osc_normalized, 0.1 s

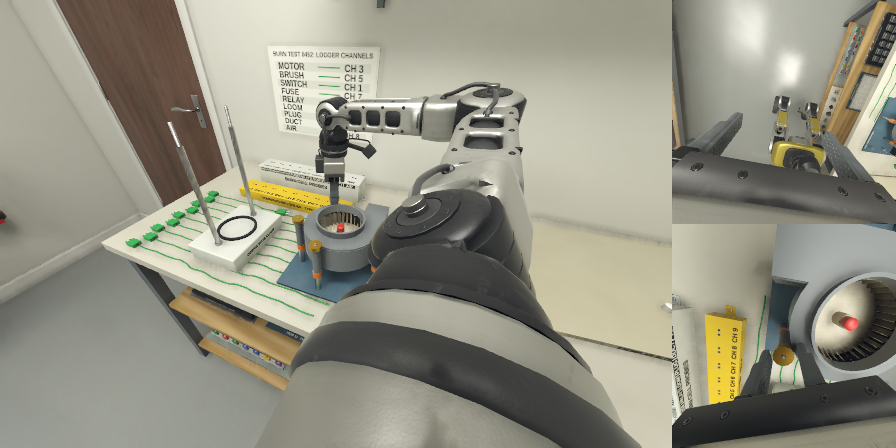R 303 -581 155, 0 0 -100, -43 90 0, 35. L 300 164 442, 0 0 -100, 0 -100 0, 110. Base. Head -66 38. Camera 75 -79 493, 32 -72 -61, -91 -41 0

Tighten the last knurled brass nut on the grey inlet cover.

[0.000, 0.000, 0.000, 0.000, 0.000, 0.332, 0.24, 0.000, 0.000, 0.000, 0.000, 0.000, 0.000, -1.00, 0.000, 0.000, 0.000, 0.000, 0.000]
